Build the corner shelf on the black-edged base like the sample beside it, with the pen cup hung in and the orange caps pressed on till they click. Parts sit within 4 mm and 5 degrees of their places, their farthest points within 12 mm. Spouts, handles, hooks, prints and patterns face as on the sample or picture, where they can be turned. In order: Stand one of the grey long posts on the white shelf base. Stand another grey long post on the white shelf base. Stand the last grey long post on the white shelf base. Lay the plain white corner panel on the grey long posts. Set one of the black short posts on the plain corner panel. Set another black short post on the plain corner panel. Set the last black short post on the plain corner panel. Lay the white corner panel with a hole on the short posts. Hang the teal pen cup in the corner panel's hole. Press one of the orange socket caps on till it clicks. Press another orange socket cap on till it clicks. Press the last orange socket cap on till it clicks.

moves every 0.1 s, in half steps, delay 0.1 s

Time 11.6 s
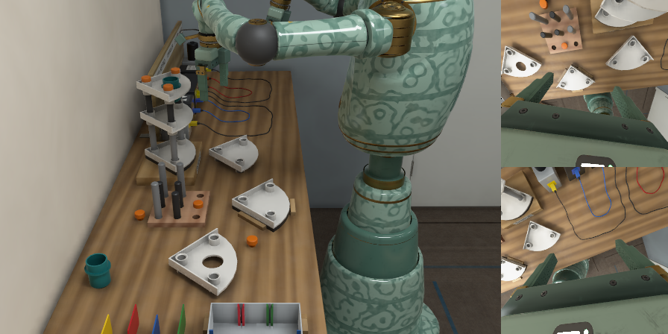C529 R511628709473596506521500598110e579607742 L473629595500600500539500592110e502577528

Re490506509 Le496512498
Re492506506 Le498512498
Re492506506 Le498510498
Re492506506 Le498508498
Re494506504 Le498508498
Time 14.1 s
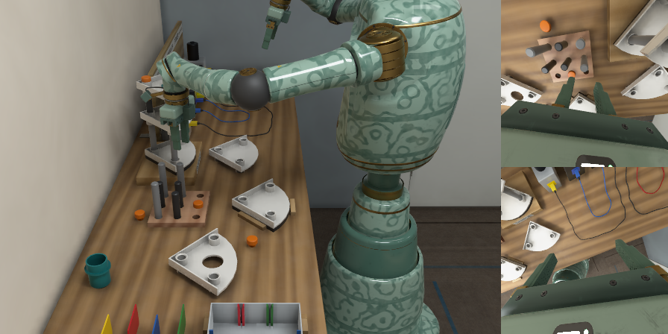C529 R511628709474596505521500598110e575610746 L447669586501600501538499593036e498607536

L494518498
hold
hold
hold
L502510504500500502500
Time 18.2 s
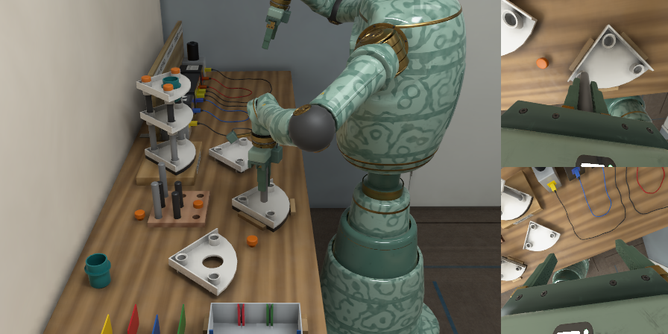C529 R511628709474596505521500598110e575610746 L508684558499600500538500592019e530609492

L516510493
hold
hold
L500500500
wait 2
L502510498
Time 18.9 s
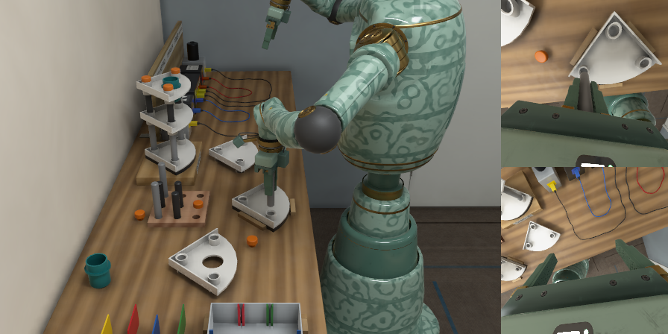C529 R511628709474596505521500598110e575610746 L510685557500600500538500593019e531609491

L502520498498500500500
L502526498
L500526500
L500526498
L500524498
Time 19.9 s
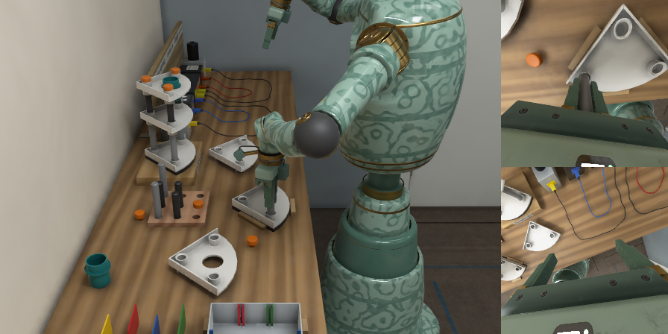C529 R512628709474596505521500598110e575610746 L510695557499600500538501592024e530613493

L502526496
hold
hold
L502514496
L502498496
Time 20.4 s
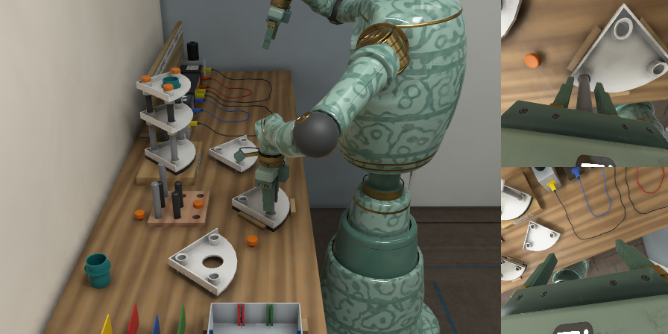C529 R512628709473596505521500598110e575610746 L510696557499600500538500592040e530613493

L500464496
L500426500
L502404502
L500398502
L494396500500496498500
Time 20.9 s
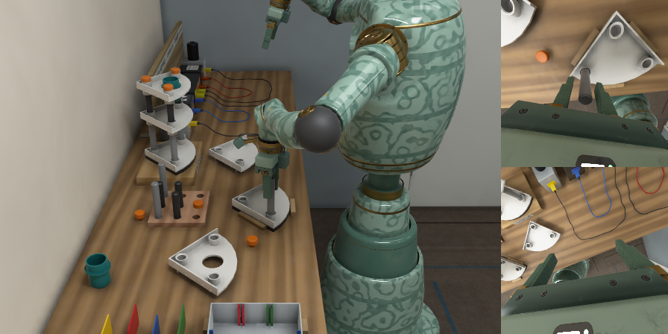C529 R511628709474596505521500598110e575610746 L510683557499600500538501593040e531608490

L484398501500494498500
L458412502500494500500
L432434506500494500497
L414468507500492498500
L402498507500492500500
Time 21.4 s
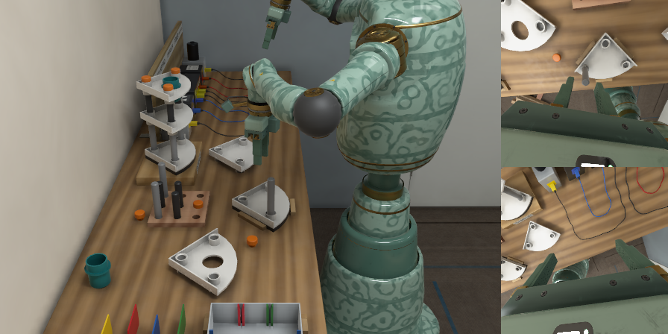C529 R511628709474596505521500598110e575610746 L499658557499600500533501594037e527599492

L398518507500494500500
L400526507500494502500
L400532507500494502500
L402534505500494502500
L410536505500496502500
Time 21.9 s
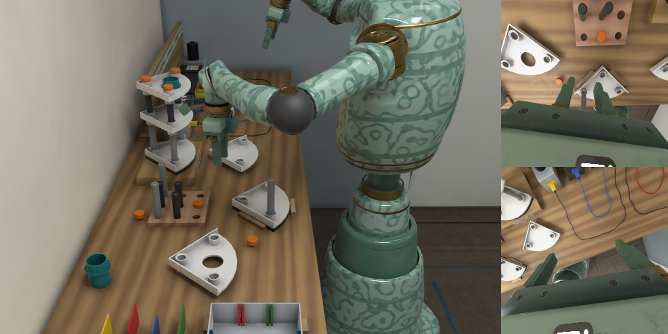C529 R511628709474596506521500598110e575610746 L475663559500600500528500596037e517603501

L422538504500496502500
L446532505
L472526502498498502500
L490514499
hold
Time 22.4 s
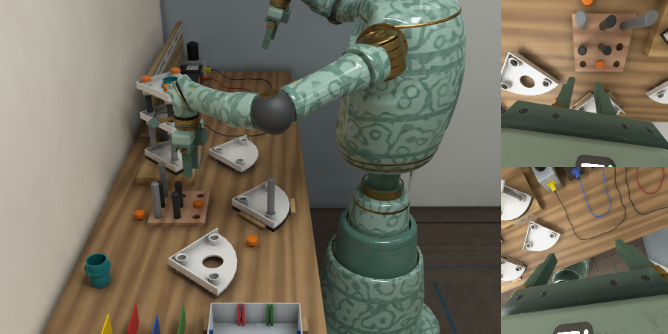C529 R511628709474596505521500598110e575610746 L458672561501600499525500597037e510608511

hold
hold
B500501495
B499504481
B497508463
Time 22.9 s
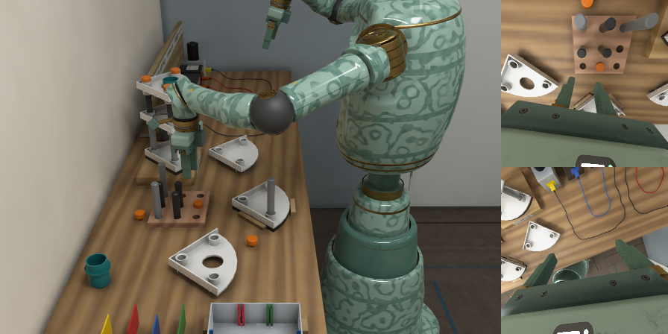C529 R513628710474596506523500597110e578610745 L456673563500600499527501596037e508609513

B497511449
B497512446
L500500500 B497511452
B497508467
hold
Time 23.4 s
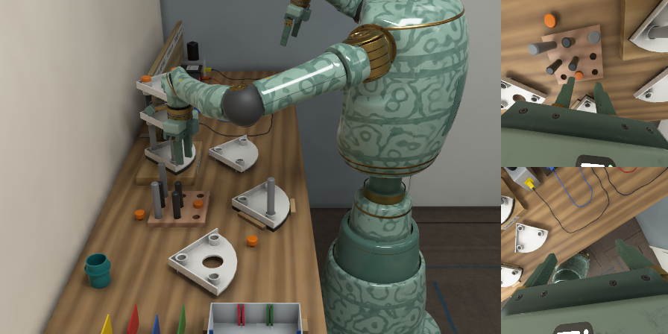C529 R531628717475596510538500592110e598610742 L450673581500600499542501591037e494609523

hold
hold
hold
hold
L500498500
L496490500
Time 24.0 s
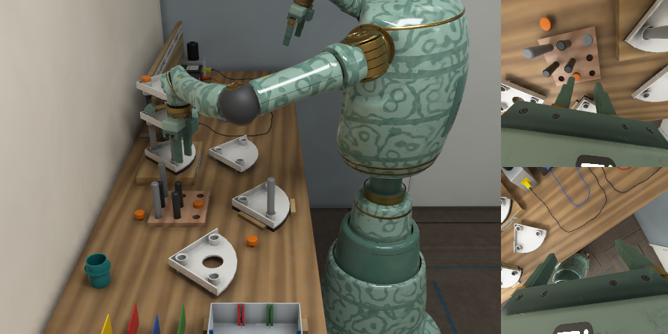C529 R532628717475596510539500592110e601610741 L450673582500600499543501590037e492609524

L488478503
L478458505500498500500
L468440508
L458428510500498500500
L454430510502496500500
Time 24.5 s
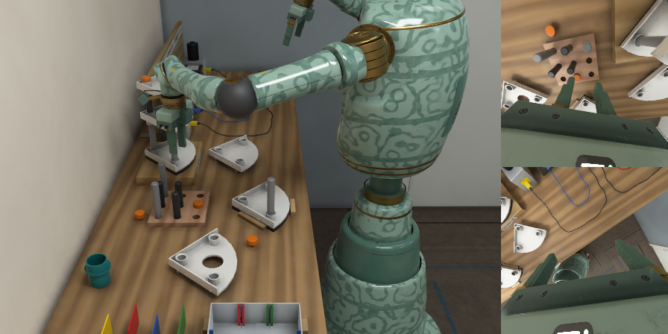C529 R532628717475596511539500592110e601610741 L444662584500600499542501591037e489603529

L454452510
L458480508500498500500
L470522508500498500500
L482554505500496502500
L492572500
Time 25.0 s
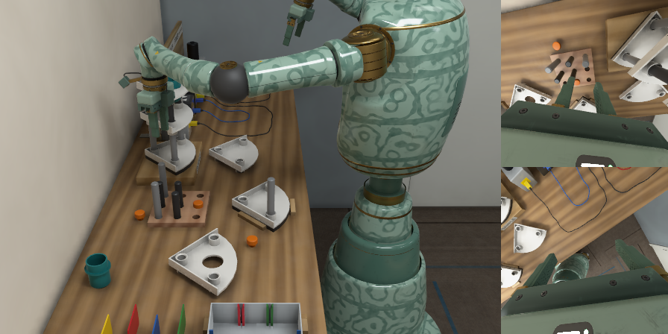C529 R532628717475596510539500592110e601610741 L435656586501600500540500592037e487601536

L496572498500498502500
L500556500500498500500
L502534500
L502516500
hold
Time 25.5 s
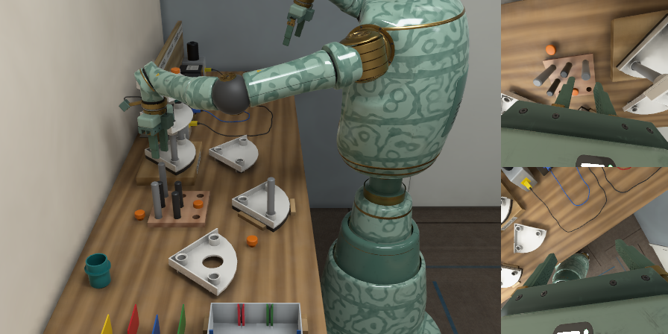C529 R532628717475596510539500592110e601610741 L433672587501600500538500593037e488609539

hold
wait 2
L500508502
L500520504
L500542504
L498558504500500502500
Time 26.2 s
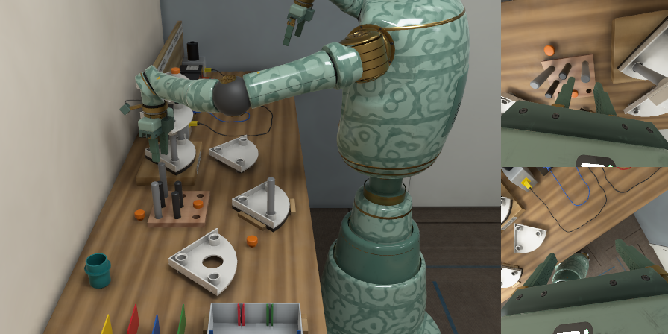C529 R532628717475596510539500592110e601610741 L433675587500600500538500593037e488612541

L498570502
L500572500
L502568500
L502558500
L502542498
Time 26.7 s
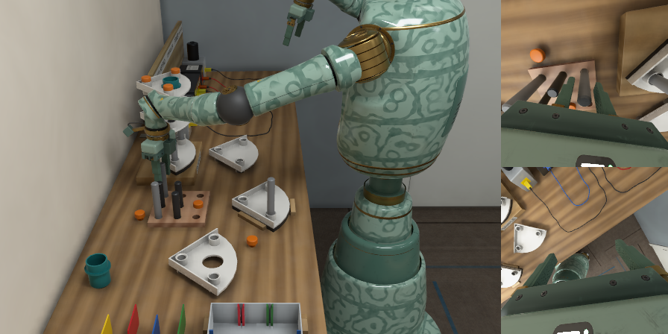C529 R532628717475596510539500592110e601610741 L433694588500600500538500593037e490620547

L502528498
L500512500
L500504500
hold
L502498500500500500463
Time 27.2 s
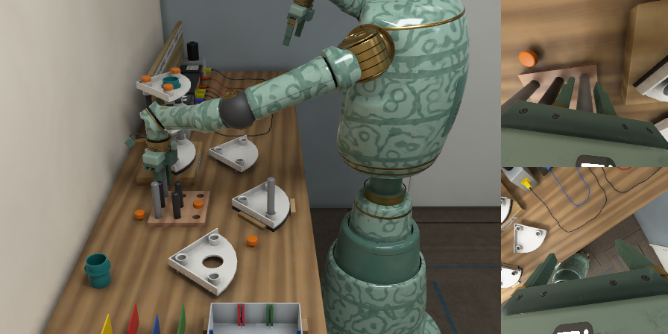C529 R532628717475596510539500592110e601610741 L433699587500600500538500593037e490622549

hold
hold
hold
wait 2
L500486500
L500468500
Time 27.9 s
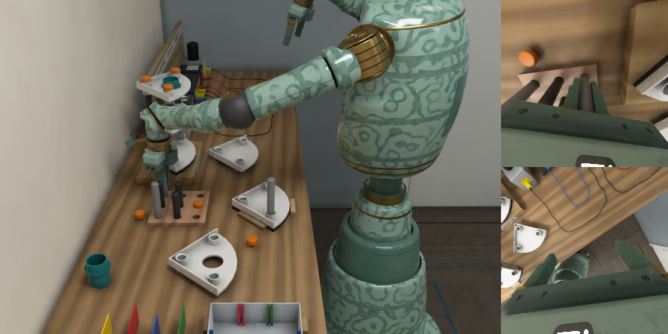C529 R532628717475596510539500592110e601610741 L433699587500600500538500593019e490622548

L500440500
L500416498
L500398500e488448471
L500390500
L502388500
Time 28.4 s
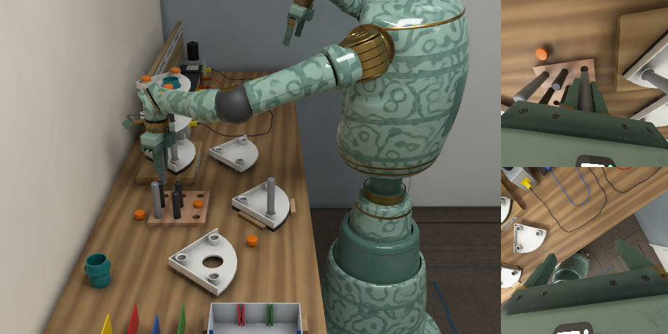C529 R532628717475596510539500592110e601610741 L433682587499600500538500593019e488614542

L502390500
L504388500
L508392502
L528406504
L550426505
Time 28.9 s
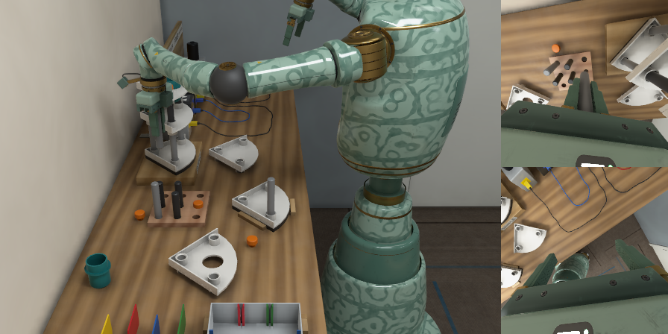C529 R532628717475596510539500592110e601610741 L434653588499600500538500593019e487600537

L576468506
L592508505
L599536507
L597550509
L597556509
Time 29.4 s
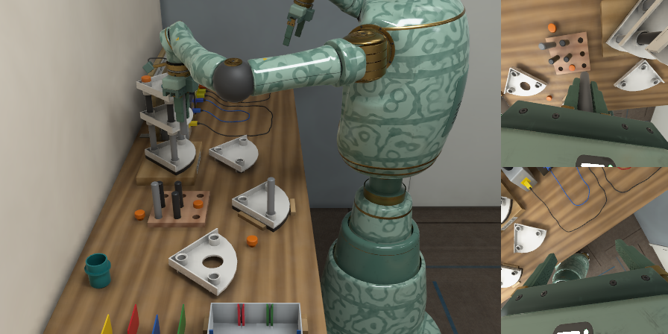C529 R532628717475596510539500592110e601610741 L454647589499600500538501593019e490597526

L597558509
L595556509
L595556509
L595556507
L595556507
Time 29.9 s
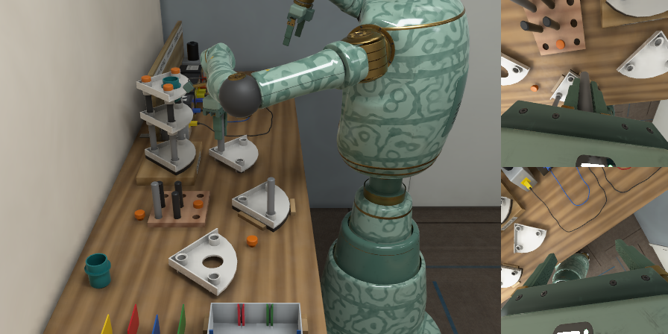C529 R532628717475596510539500592110e601610741 L479662591499600500537500593019e493603520

L595556509
L595556509
L587556507
L574556506
L550544503
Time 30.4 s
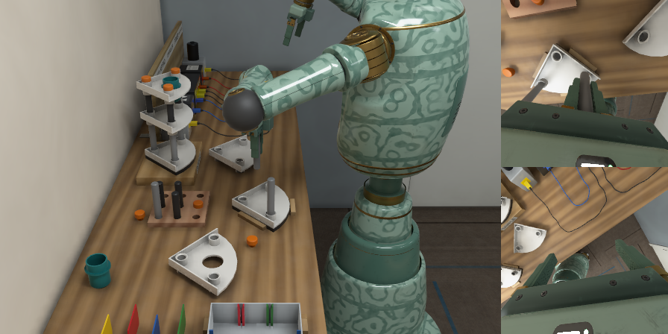C529 R532628717475596510539500592110e601610741 L505679593500600500537500593019e494615523

L528532502
L512516499
hold
hold
hold
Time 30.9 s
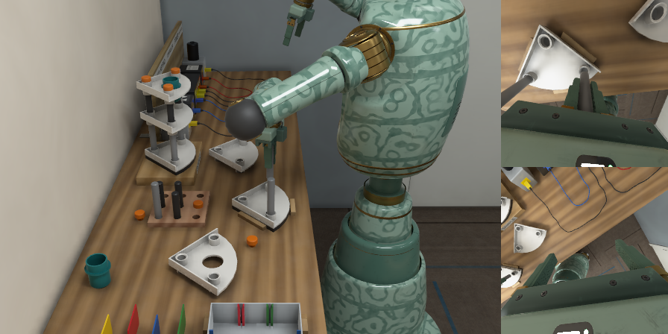C529 R532628717475596510539500592110e601610741 L511685594500600500538500593019e495618524

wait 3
L498498500
hold
L500500500
hold
hold
L502510498
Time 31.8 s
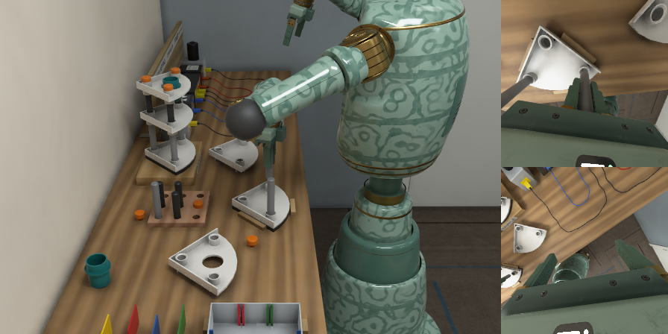C529 R532628717475596510539500592110e601610741 L510685594500600500537500593019e495618524

L504520498498500502500
L504526500
L502528500
L502528500
L502526498
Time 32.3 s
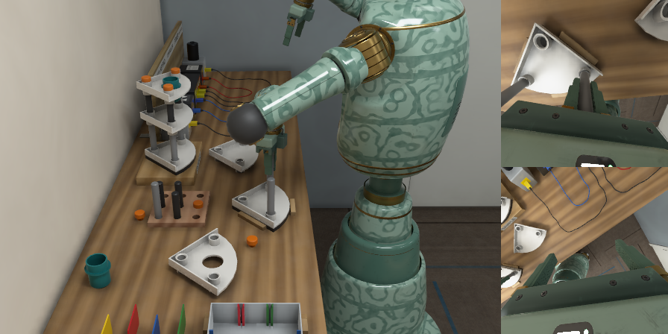C529 R532628717475596510539500592110e601610741 L511691593499600499537501593019e496621524

L500526498
L500534496
L500536496
L500534496498500498521
L500532496
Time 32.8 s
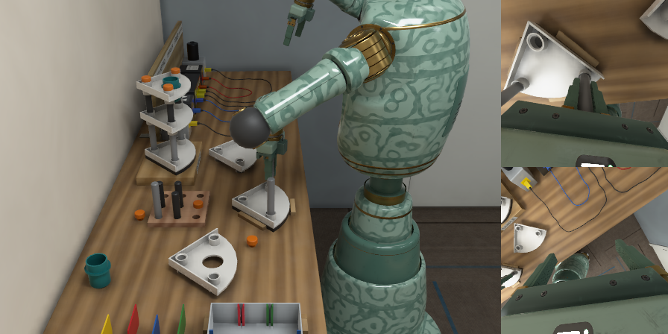C529 R532628717475596510539500592110e601610741 L511695594499600500538500593019e497623524

L500528498500500500500
hold
hold
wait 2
L500514494
L500496496
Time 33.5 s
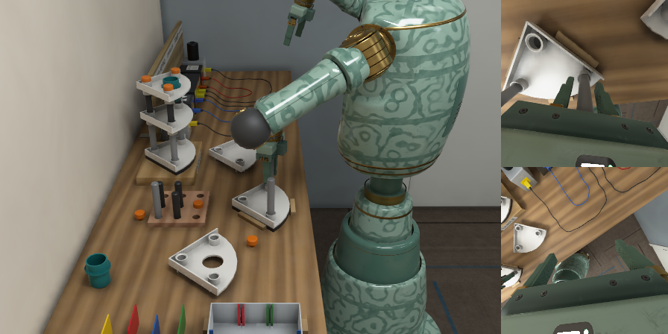C529 R532628717475596510539500592110e601610741 L511696593499600500538500593040e497624524

L500460498
L502418500
L502394500
L498388500
L488388495
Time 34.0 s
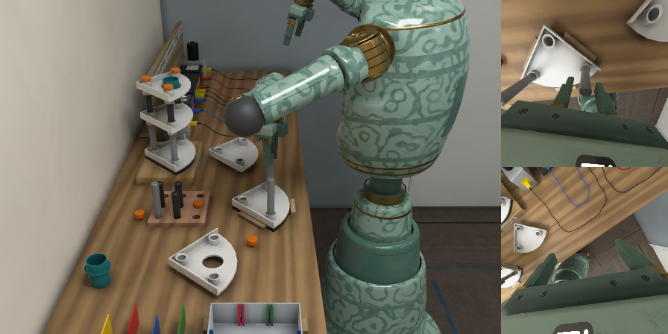C529 R532628717475596511539500592110e601610741 L511678593499600500538501593040e494616524

L475394489500500500497
L451414477
L426440464
L408470457
L401498455
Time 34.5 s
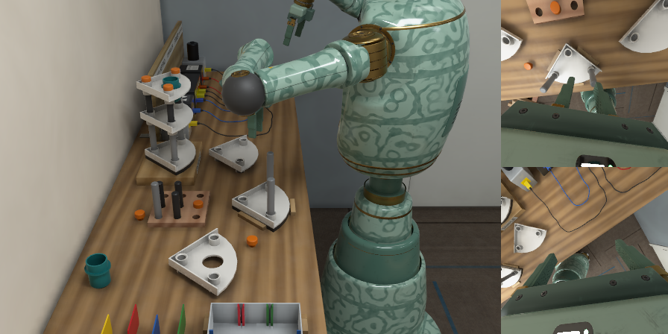C529 R532628717475596510539500592110e601610741 L498657587499600500538501593037e494600517

L399514453
L399520453500500500500
L401522453
L399522453
L399522453
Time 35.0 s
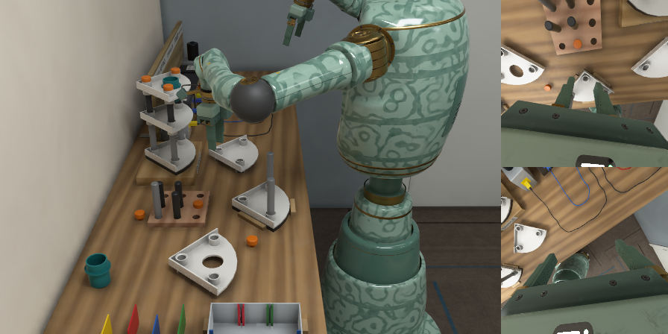C529 R532628717475596510539500592110e602610741 L471661576500600500538500593037e499601509

L399522455
L401524455
L401524455
L406528457500500502500
L418530462
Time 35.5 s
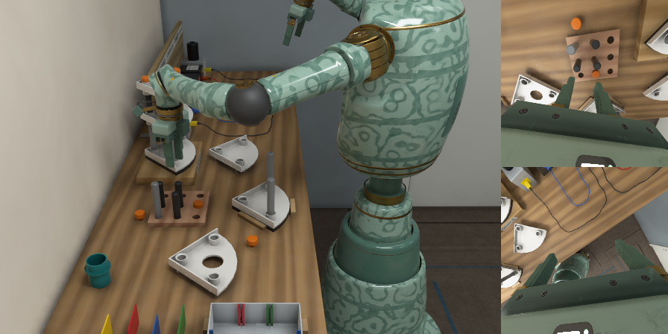C529 R532628717475596511539500592110e601610741 L442668563501600500538500593037e496605515

L443528475
L469524486
L488514495
L496504500
hold
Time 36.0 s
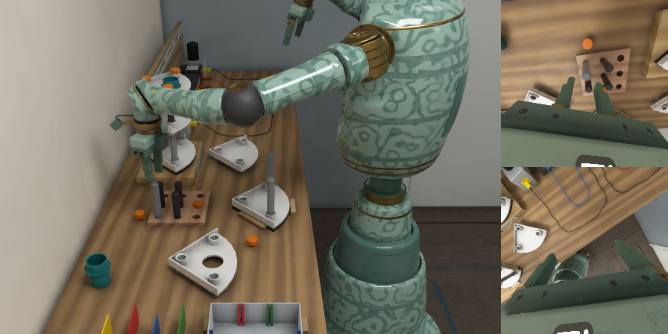C529 R532628717475596510539500592110e601610741 L433673559500600500538500593037e494608520

hold
L500510502
L498522504
L498540506
L496556504
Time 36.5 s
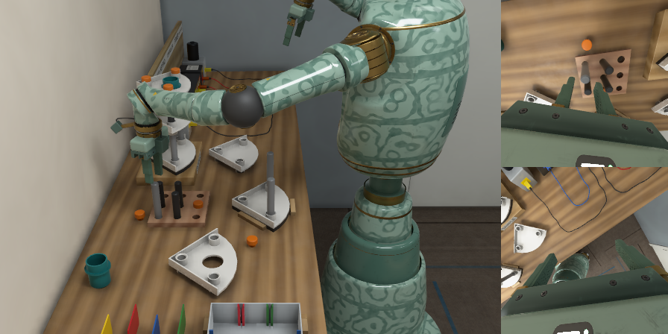C529 R532628717475596510539500592110e601610741 L433676560499600500538500593037e494609521

L498568504
L500572500
L502568500
L502560500
L502544500
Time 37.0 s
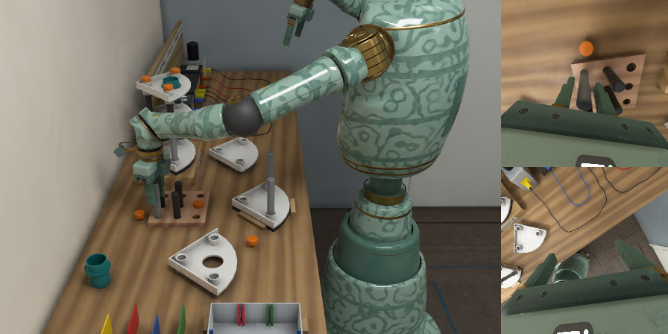C529 R532628717475596510539500592110e601610741 L433694560500600500538500593037e494617526

L500528500500500500500
L500512498
hold
hold
L502498500500500500463
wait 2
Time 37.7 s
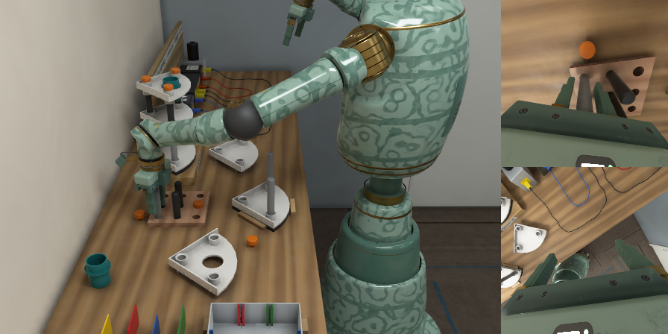C529 R532628717475596510539500592110e601610741 L433699560500600500538500593037e494620529

hold
hold
hold
L500500500
hold
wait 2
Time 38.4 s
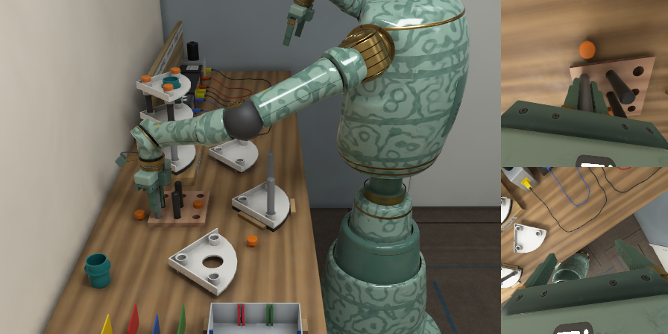C529 R532628717475596510539500592110e601610741 L433699560500600500538500593019e494620529

L500486500
L500466500
L502436502
L506412502
L520400505
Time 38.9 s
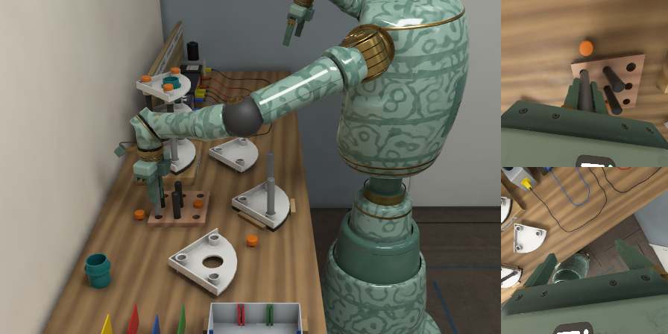C529 R532628717475596510539500592110e601610741 L433687560499600500538500593019e494615524

L541404510
L567424516e517456447
L589448523
L604476528
L608496528
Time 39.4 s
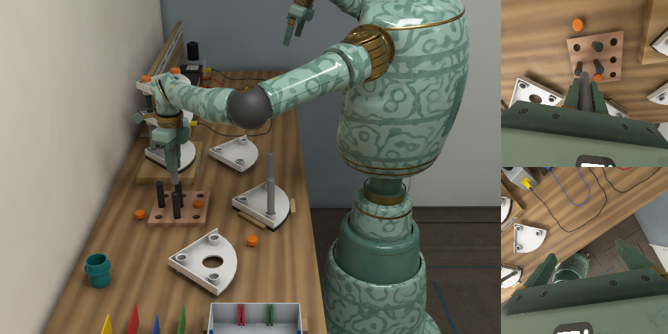C529 R532628717475596510539500592110e601610741 L449670565499600500538501593019e497606513

L610508528
L610514528
L608518528
L606526528
L595542525
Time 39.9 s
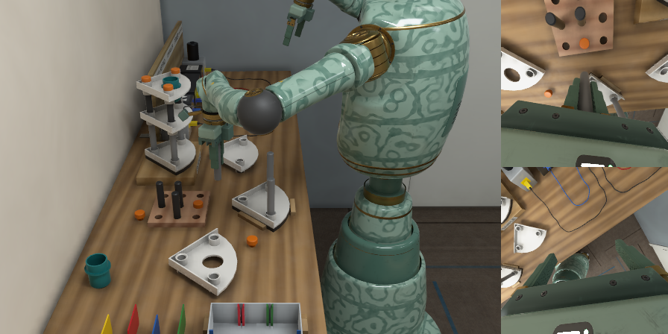C529 R532628717475596510539500592110e601610741 L480674573499600500538500593019e503606505

L577554522
L545550514
L520538505
L506520500
hold
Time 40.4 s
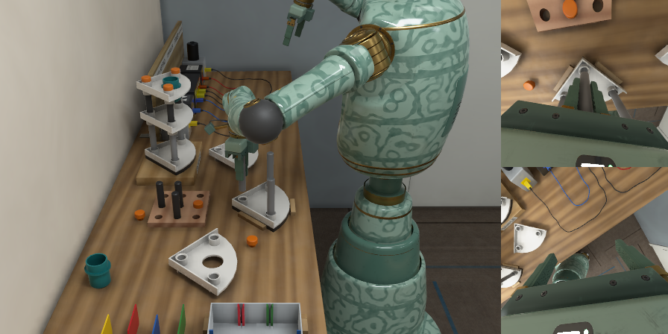C529 R532628717475596510539500592110e601610741 L491685576500600500538500593019e503611506

hold
hold
L500508500
L500520500498500502500
L500526500
L500526500
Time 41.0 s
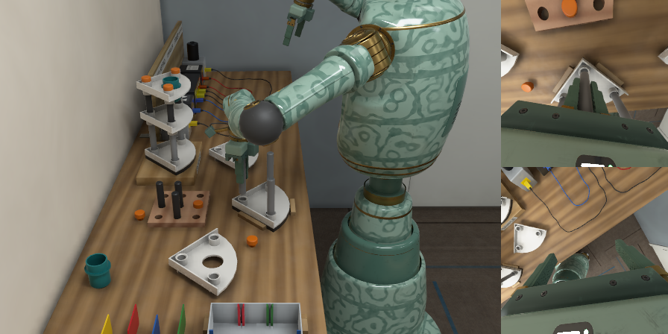C529 R532628717475596510539500592110e601610741 L491687575500600500538500593019e503613507

L500526500
L502526498
L502524498
L500530498
L500534496
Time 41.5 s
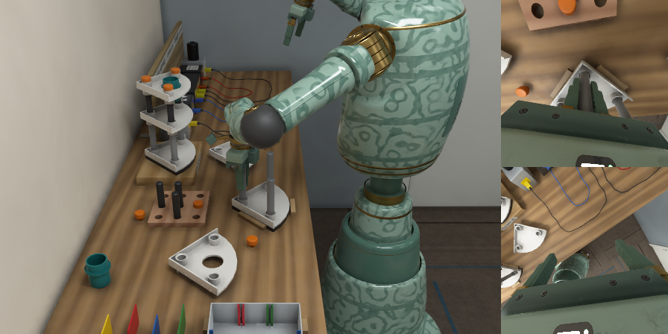C529 R533628717475596510539500592110e601610741 L491693576499600500538501593019e504616508

L500534496500500500521
L500528496
L498526498
hold
hold
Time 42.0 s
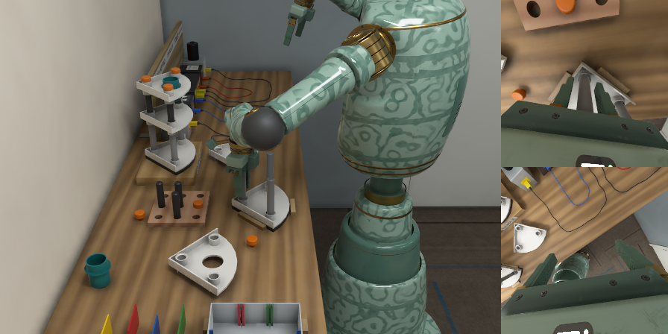C529 R533628717475596510539500592110e601610741 L491696576499600500538500593040e504617508

hold
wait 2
L502512496
L502492496
L500456498
L500416500
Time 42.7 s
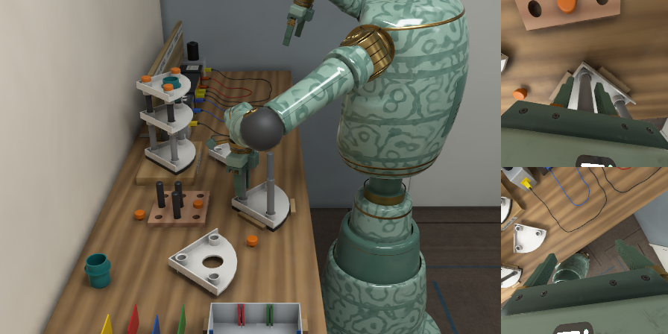C529 R532628717475596510539500592110e601610741 L491692575499600500538501593040e504615507

L502394500500502500500
L500390502500504498500
L497390514500510498500
L492396528500516500492
L483420557500518500500
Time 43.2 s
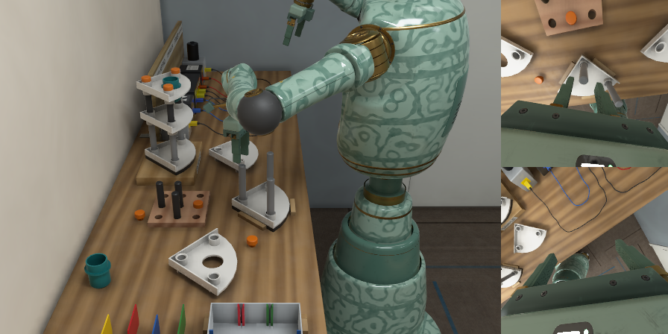C529 R532628717475596511539500592110e601610741 L490664578499600500544500590032e501604507

L476454583500518498500
L471490600500518498500
L467516602500518500500
L469530602500516502500
L471536602500514502500
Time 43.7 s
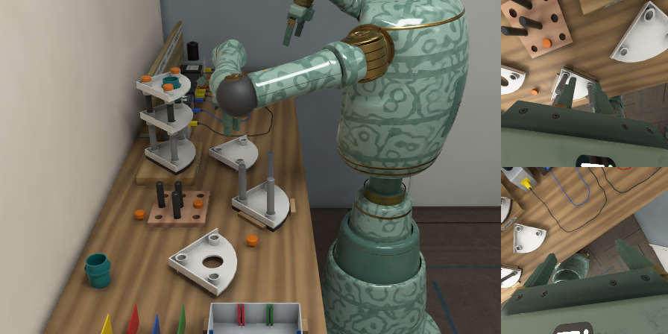C529 R532628717475596511539500592110e601610741 L482662603500600499558501582032e489606531

L471538602502514500500
L469538600502514500500
L469544598502514502500
L471552594502514502500
L476562579502514502500
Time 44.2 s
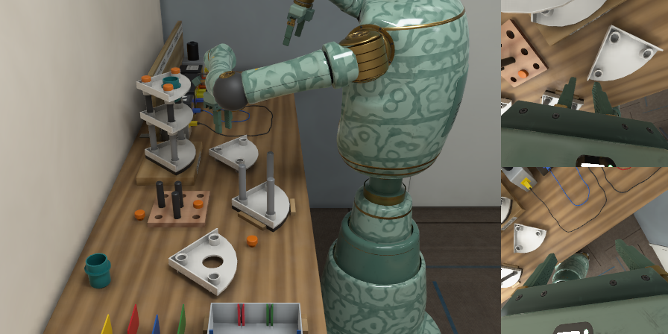C529 R532628717475596511539500592110e601610741 L474674629500600499568500574032e488614558

L483568561502514502500
L490558535502510502500
L495540514502506502500
L498522504
L500508500
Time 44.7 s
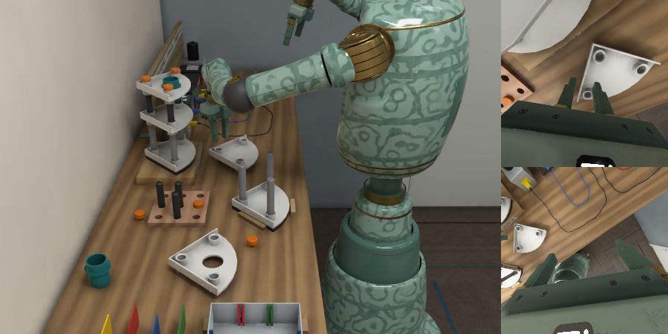C529 R532628717475596511539500592110e601610741 L472686638500600500573500568032e491621569

hold
hold
L500508500
L502520500500502502500
L502540500
L502554500500502500500
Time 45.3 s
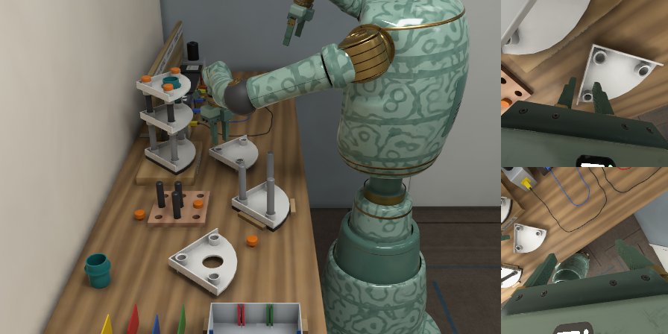C529 R532628717475596510539500592110e601610741 L472689639499600500574501567032e493624570

L504560500500502500500
L504554500
L502540500
L500526500
L500512500
